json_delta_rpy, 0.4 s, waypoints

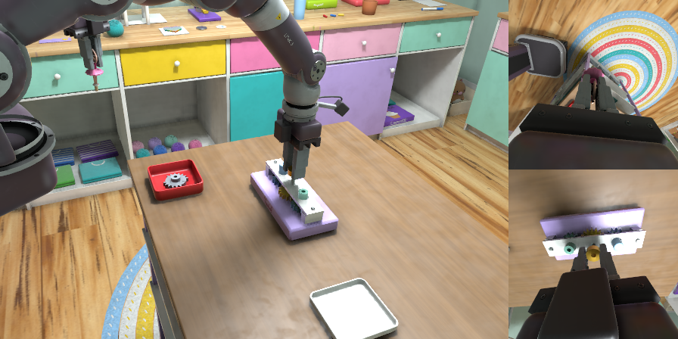R 558 -300 97, -1 0 -100, 45 89 0, 25. L 493 262 212, 0 0 -100, 100 0 0, 14. Base. Camera -119 -693 594, 68 50 -54, 61 -80 3

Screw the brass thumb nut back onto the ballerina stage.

{"right": {"position": {"x": -1.2, "y": 0.3, "z": -14.7}, "grip": 0.01}, "left": {"position": {"x": 0.2, "y": -0.2, "z": 0.0}, "grip": 0.09}}
